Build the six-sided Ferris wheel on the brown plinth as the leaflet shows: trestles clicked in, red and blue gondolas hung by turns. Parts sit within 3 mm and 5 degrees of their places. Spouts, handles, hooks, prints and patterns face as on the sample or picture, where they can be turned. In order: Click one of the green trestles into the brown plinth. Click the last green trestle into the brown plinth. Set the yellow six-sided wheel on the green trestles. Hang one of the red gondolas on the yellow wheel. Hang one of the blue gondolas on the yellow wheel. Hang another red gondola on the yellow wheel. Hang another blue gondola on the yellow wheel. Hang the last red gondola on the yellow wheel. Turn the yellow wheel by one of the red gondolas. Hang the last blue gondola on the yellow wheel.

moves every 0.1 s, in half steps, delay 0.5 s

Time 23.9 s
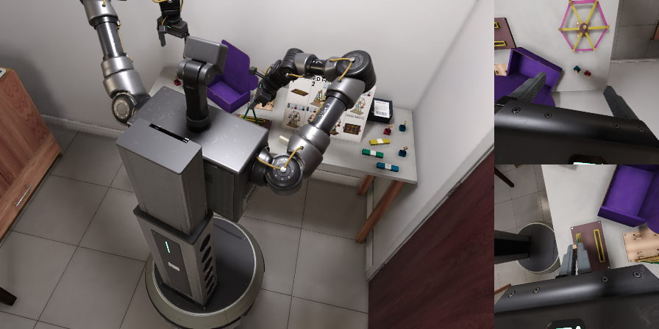C554 R517761510453588510520500598006e592675461 L440734559500600500411500546110e393653520

hold
R500498500 L497500499
R504492499
R512480498
R520468497500500500506
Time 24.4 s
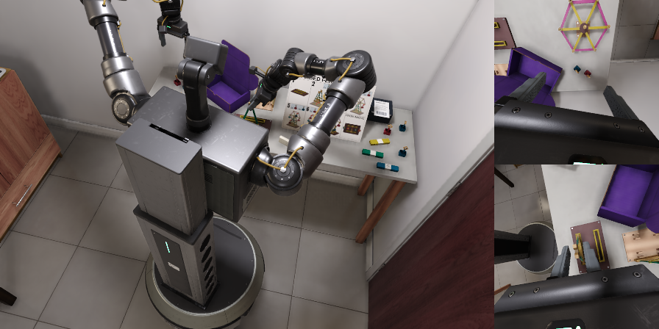C554 R518761510453588510520500598030e593675461 L440734559500600500411500546110e393653520

R526460502498506501500
R530456513497516499500
R537462536495532497500
R543468559494548496500
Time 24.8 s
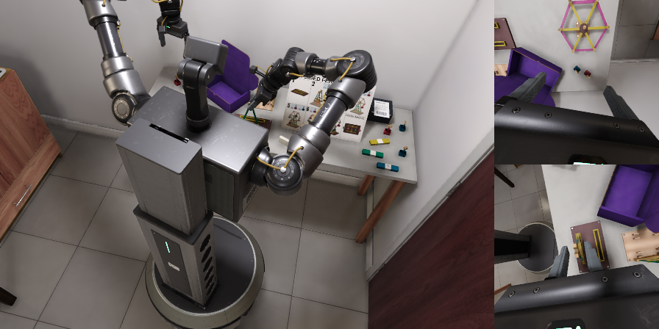C554 R518760510453588510520500598030e593675461 L440734559500600500411500546110e393653520

R550474580492560494500
R554478592489568493500e466484518
R552482592489570493500
R551486590490572491500 L500500500
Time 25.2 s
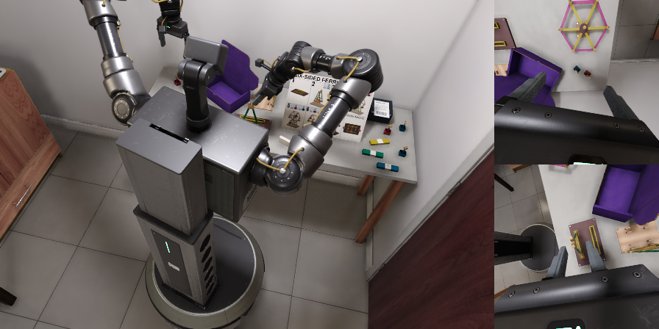C554 R524752511454588512527501596036e595671457 L440734559500600500411500546110e393653520

R545494584490570491500
R539500580491570492500
R533508573491570492500
R529512566491572492500
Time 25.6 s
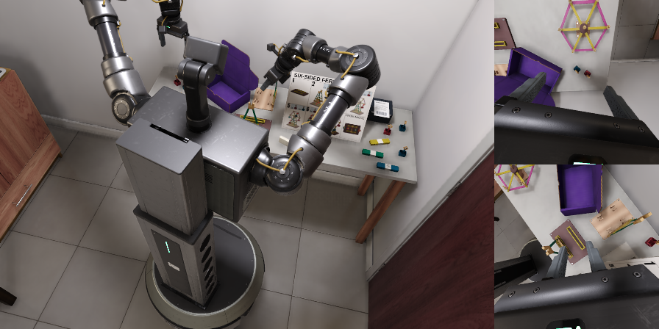C554 R534747527465591523564505577036e592668458 L440734559500600500411500546110e393653520

R522516558490570491500 L500500500
R516516547491564492500
R509518533494548494500
R506520519496532495500
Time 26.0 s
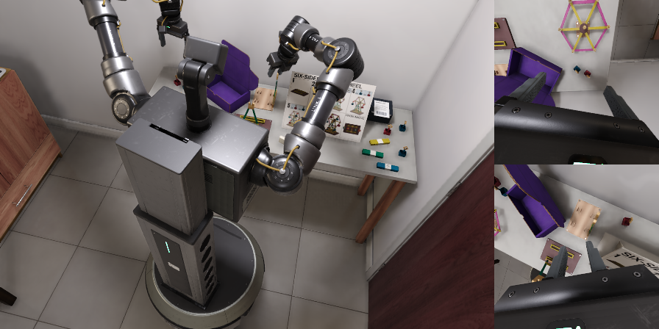C554 R542745544482594530592505538036e581668465 L440734559500600500411500546110e393653520

R505516509497518497500
R501510504
hold
R500502500
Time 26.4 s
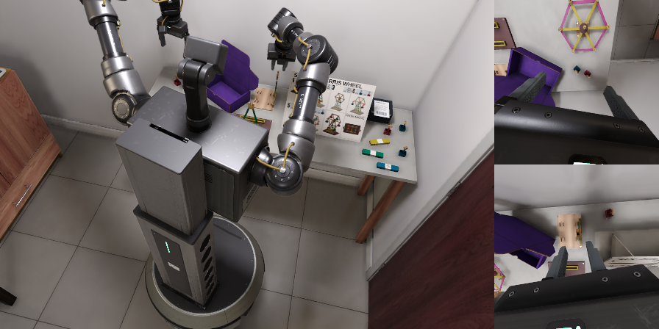C554 R546748554499596528600502497036e564673474 L440734559500600500411500546110e393653520

hold
hold
hold
hold
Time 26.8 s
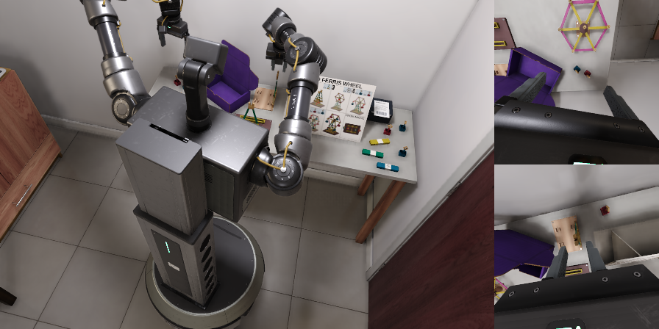C554 R547751557505597525598500481036e557677478 L440734559500600500411500546110e393653520

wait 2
R500500500
R500504500
R501510502
R502516506
R501526510
R501534510
R501538510
R503534509
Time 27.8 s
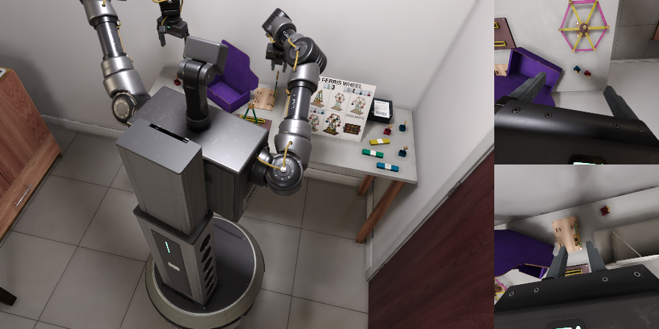C554 R547751557505597525598500482036e557677478 L440734559500600500411500546110e393653520

R503530508
R500520506
R499512503
R500506500
